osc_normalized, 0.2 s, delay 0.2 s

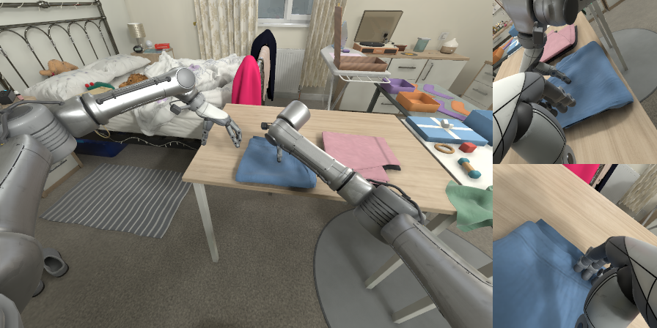R 793 -5 781, -2 5 -100, 100 5 -2, 97, tips 9 -6 133, 25 109 134, 7 106 135, -11 103 132. L 691 202 863, 0 -1 -100, -18 98 -1, 104, tips 9 10 133, 25 -113 135, 7 -113 135, -11 -113 132. Base. Camera 139 15 1254, 75 13 -65, 16 -99 0

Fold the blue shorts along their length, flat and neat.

[0.000, 0.000, 0.000, 0.000, 0.000, 0.000, -0.12, 0.003, 0.080, -0.003, 0.000, -0.044, 0.002, 0.000, -0.026, -0.002, 0.000, 0.000, 0.000, 0.000, 0.000, 0.000, 0.000, 0.000, 0.000, -0.99, 0.000, 0.000, 0.000, 0.000, 0.000, 0.000, 0.000, 0.000, 0.000, 0.000, 0.000, 0.000, 0.000, 0.000, 0.000]
